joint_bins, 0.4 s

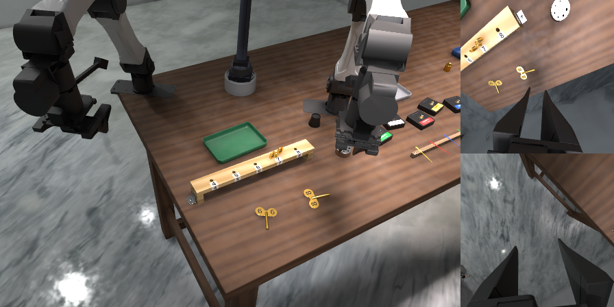R joints 0 27 70 85 90 2, 399 -297 127, -3 -1 -100, 2 100 -1, 75. L joints 4 15 83 75 89 -2, 388 277 138, 13 -3 -99, 9 100 -2, 26. Camera 992 107 674, -71 -10 -70, -15 99 2

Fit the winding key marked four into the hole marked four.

128 128 128 128 128 128 255 170 74 191 78 110 105 88
